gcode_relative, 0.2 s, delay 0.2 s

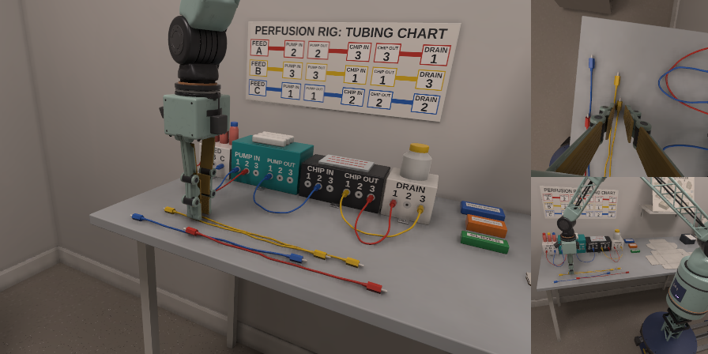R 795 -311 30, 0 0 -100, 0 -100 0, 23. Base. Camera 358 259 343, 42 -85 -32, -89 -46 6

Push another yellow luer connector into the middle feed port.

G91 G1 X0.4 Y0.2 Z-3.8 A0.0 B0.0 C0.0 S23.4
